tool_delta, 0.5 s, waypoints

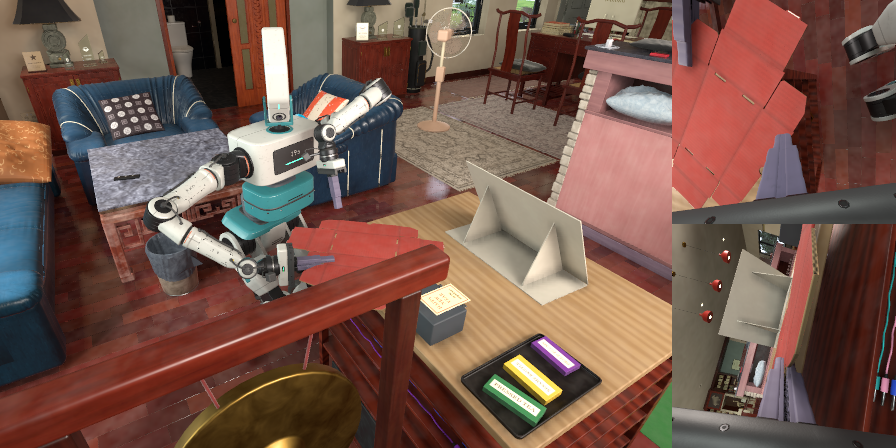R -16 813 1083, 98 4 20, -2 99 -11, 2. L 8 755 1340, 18 94 -29, -50 34 80, 0. Base. Camera 1680, 0 53 85, 100 0 0

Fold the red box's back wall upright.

R502485500486494459498 L536533492500493480501 B500500500
